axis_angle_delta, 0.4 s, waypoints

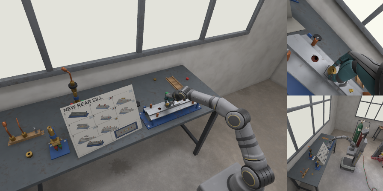R 674 65 93, 1 3 -100, 100 -1 1, 10, tips 8 23 105, 14 54 105, 5 38 57. Base. Camera 8 671 960, 63 -39 -67, -47 -88 7

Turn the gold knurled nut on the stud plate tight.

position: 0.0 0.0 0.1; rotation: -0.07 -0.20 -0.98 0.1; gripper: 1.4; thumb: 0.5 -0.3 0.0; index: -0.2 0.4 0.0; middle: 0.0 0.0 0.0
